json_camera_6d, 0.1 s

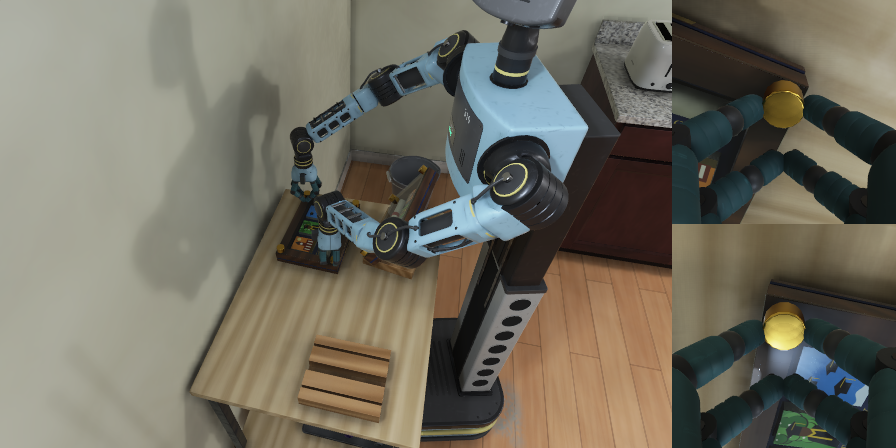R -102 -96 1502, 2 72 69, 100 3 -6, 19, tips 18 -17 131, 19 18 131, -19 6 126, -19 -7 126. L -23 103 1313, -3 69 72, 9 72 -68, 19, tips 19 17 131, 19 -18 130, -19 -6 127, -19 6 127. Base. Camera 1089, -2 -68 -73
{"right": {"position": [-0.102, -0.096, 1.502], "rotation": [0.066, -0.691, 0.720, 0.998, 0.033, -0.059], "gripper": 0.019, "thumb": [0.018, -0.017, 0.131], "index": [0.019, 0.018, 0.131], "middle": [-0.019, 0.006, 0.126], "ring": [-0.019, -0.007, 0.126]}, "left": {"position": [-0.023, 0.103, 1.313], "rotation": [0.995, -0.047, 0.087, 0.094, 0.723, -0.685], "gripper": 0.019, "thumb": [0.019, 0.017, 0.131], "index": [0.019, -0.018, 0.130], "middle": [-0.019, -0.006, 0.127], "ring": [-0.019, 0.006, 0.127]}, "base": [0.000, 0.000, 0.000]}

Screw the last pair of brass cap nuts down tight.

{"right": {"position": [-0.104, -0.097, 1.502], "rotation": [0.191, -0.680, 0.708, 0.982, 0.124, -0.146], "gripper": 0.004, "thumb": [0.018, -0.008, 0.128], "index": [0.019, 0.004, 0.126], "middle": [-0.019, 0.005, 0.127], "ring": [-0.019, -0.007, 0.126]}, "left": {"position": [-0.022, 0.101, 1.314], "rotation": [0.999, 0.045, 0.000, -0.033, 0.727, -0.686], "gripper": 0.004, "thumb": [0.019, 0.009, 0.128], "index": [0.019, -0.005, 0.126], "middle": [-0.019, -0.006, 0.127], "ring": [-0.019, 0.006, 0.127]}, "base": [0.000, 0.000, 0.000]}
